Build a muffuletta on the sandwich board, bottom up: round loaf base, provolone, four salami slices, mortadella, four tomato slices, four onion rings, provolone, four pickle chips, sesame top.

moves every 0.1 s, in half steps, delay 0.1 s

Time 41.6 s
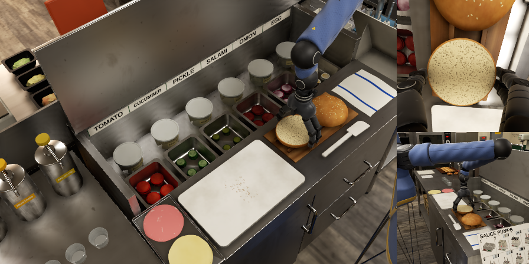C550 R571803499500600500565500424144t500411677i515577679m485579678e636671571

R501492497
R501490497
Rt500508502i500493501m500492501
R502492496
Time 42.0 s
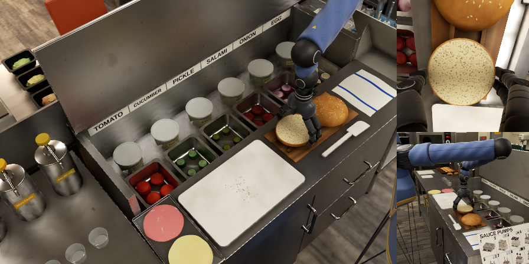C550 R571802499500600500565500424142t500412677i515576679m485577678e636671571

hold
hold
hold
R499476496
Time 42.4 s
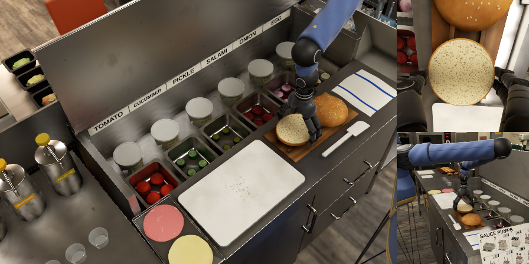C550 R571801499500600500565500424139t500413677i515574679m485575678e636671571

R493456490t500508501i500493500m500491501e502476496
R473458468e464470491
R451472444e423476483
R437486430e397484474
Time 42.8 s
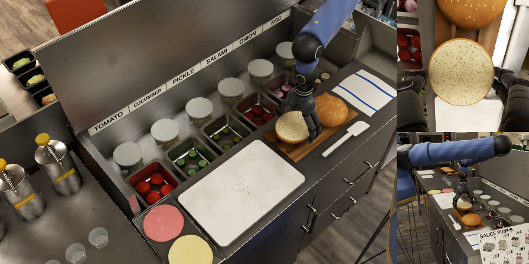C550 R568795496500600500565500424136t500414677i515572678m485574678e633666570

R429494425e386488465
R429496422e391492461
R429496422e394494456
R431496421e399498453
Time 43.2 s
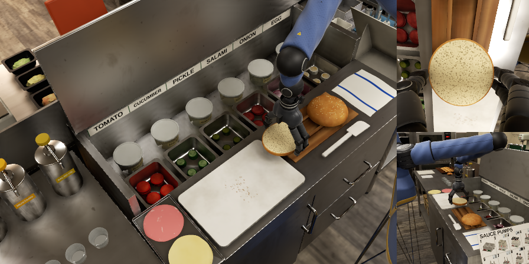C550 R553793480500600500565500424135t500415677i515572678m485573678e607662561

R428494421t500510502i500491501m500490501e401500449
R431498421e409504449
R429498422e414506445
R430498424e419506442
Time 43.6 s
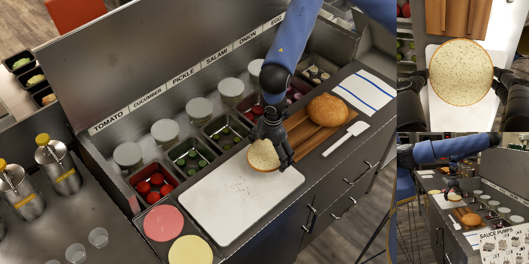C550 R538793463501600500565500424132t500416677i515570678m485572678e583661548

R430496424e425504440
R434502426e429506440
R440508434
R459522455
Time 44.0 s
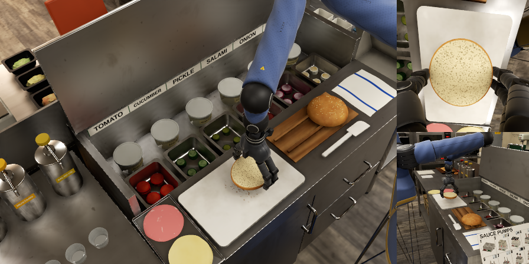C550 R523794446501600500565500424130t500417677i515569678m485571678e565661533

R481536476
R497536492
R501530497
R501522497
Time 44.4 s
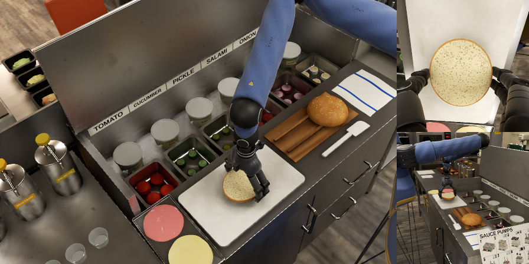C550 R517801440501600500565500424129t500418677i515569678m485570678e558667527

R501516497
hold
hold
hold
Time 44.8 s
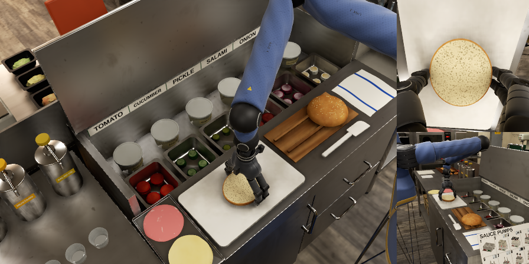C550 R517805440500600500565500424129t500418677i515568678m485570678e557670527

hold
R502498496t500504501i500497501m500496501
Rt500499500i500501500m500501500
R501498497t500498500i500502500m500502500
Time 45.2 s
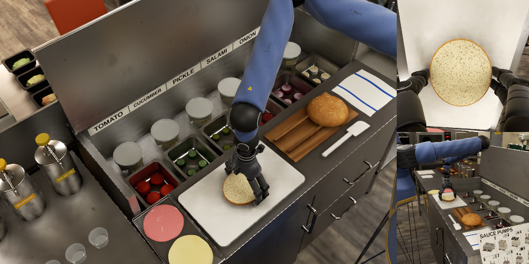C550 R517805440500600500565500424129t500418677i515568679m485570678e557670527

Rt500497500i500503500m500503500
Rt500497500i500504500m500504500
Rt500495500i500511500m500510500
Rt500492500i500513501m500517500
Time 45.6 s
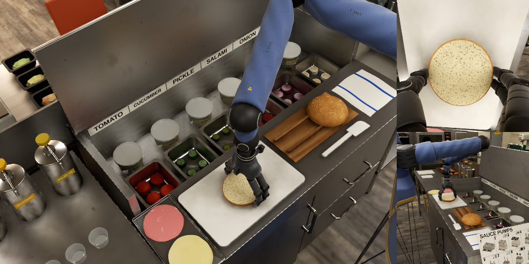C550 R517805440500600500565500424136t500414677i515572679m485573678e557670527

Rt500486495i500521496m500522495
Rt500482489i500523490m500521490
Rt500488492m500514492
Rt500494496i500510494
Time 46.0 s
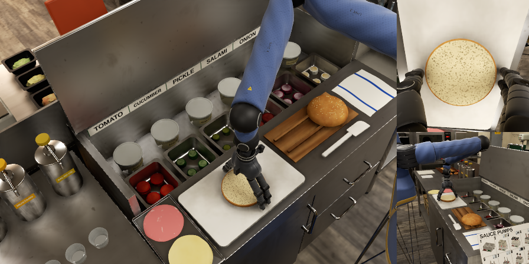C550 R517805440500600500565500424152t500399672i515595675m485597674e557670527

hold
Rt500501500
hold
hold
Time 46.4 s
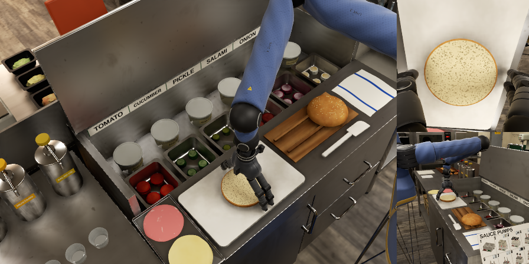C550 R517805440500600500565500424152t500394668i515604669m485604670e557670527

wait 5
R502492499
R502484499
R501468497e506478501
R501452494e507464500
R501442494
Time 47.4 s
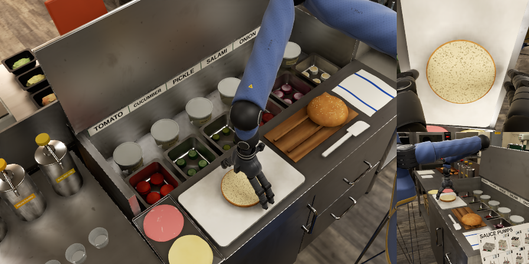C550 R517802440500600500565500424152t500394668i515604669m485604670e558668528

R502442496
R483454485498506497500t500507505i500492505m500491506
R448474460494512495500t500511507i500489507m500487508
R425490440490516492500t500511507i500489507m500487507
